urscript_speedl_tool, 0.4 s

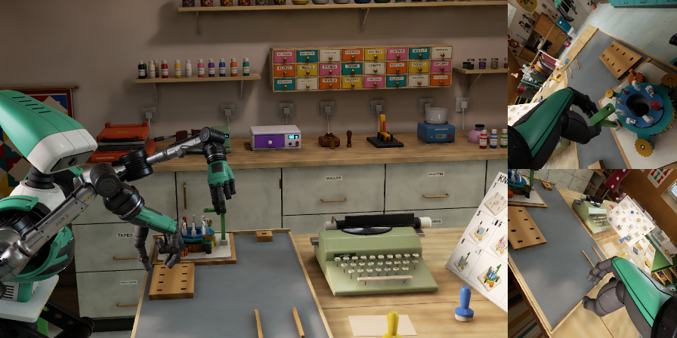R -208 499 1272, -1 100 0, 87 1 49, 30, tips 15 24 124, 24 69 125, 6 69 125, -10 40 66, -22 39 60. L -110 558 1851, 16 99 1, -7 0 100, 17, tips 15 -31 124, 24 -63 126, 6 -63 126, -10 -43 56, -22 -42 51. Base. Camera 701, 0 23 97, 100 2 0

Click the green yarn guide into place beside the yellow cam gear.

speedl(in_tool([0.000, 0.000, 0.000, 0.00, 0.00, 0.00]), a=5) # right
rq_move(177) # right
set_thumb([0.000, 0.000, 0.000]) # right
set_index([0.000, 0.000, 0.000]) # right
set_middle([0.000, 0.000, 0.000]) # right
set_ring([0.000, 0.000, 0.000]) # right
set_little([0.000, 0.000, 0.000]) # right
speedl(in_tool([-0.001, 0.000, 0.000, 0.00, 0.00, 0.00]), a=5) # left
rq_move(186) # left
set_thumb([0.000, 0.012, 0.000]) # left
set_index([0.000, -0.008, 0.000]) # left
set_middle([0.000, -0.008, 0.000]) # left
set_ring([0.001, 0.004, 0.015]) # left
set_little([-0.002, 0.002, 0.010]) # left
set_base([0.000, 0.000, 0.000])
